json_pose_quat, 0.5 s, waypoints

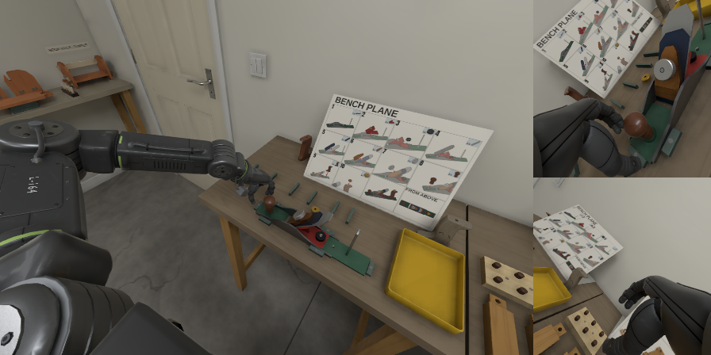R 432 -397 1042, 41 9 -91, 89 19 42, 52, tips 11 7 104, 18 72 105, 3 72 105, -8 31 50, -17 32 45. L 497 255 910, -1 0 -100, -88 47 0, 43, tips 13 -12 105, 17 -67 105, 5 -66 105, -8 -33 55, -17 -33 50. Base. Camera 127 41 1377, 65 35 -67, 47 -88 0
{"right": {"position": [0.432, -0.397, 1.042], "rotation": [0.135, 0.615, 0.758, 0.167], "gripper": 0.052, "thumb": [0.011, 0.007, 0.104], "index": [0.018, 0.072, 0.105], "middle": [0.003, 0.072, 0.105], "ring": [-0.008, 0.031, 0.050], "little": [-0.017, 0.032, 0.045]}, "left": {"position": [0.497, 0.255, 0.910], "rotation": [0.003, 0.516, -0.857, -0.001], "gripper": 0.043, "thumb": [0.013, -0.012, 0.105], "index": [0.017, -0.067, 0.105], "middle": [0.005, -0.066, 0.105], "ring": [-0.008, -0.033, 0.055], "little": [-0.017, -0.033, 0.050]}, "base": [0.000, 0.000, 0.000]}

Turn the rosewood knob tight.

{"right": {"position": [0.431, -0.399, 1.041], "rotation": [0.135, 0.615, 0.758, 0.168], "little": [-0.016, 0.031, 0.046]}, "left": {"position": [0.465, 0.217, 0.909], "rotation": [0.002, 0.514, -0.858, -0.002], "thumb": [0.013, -0.011, 0.105], "index": [0.020, -0.068, 0.105], "middle": [0.006, -0.066, 0.106], "ring": [-0.008, -0.034, 0.055], "little": [-0.018, -0.032, 0.050]}, "base": [0.000, 0.000, -0.001]}
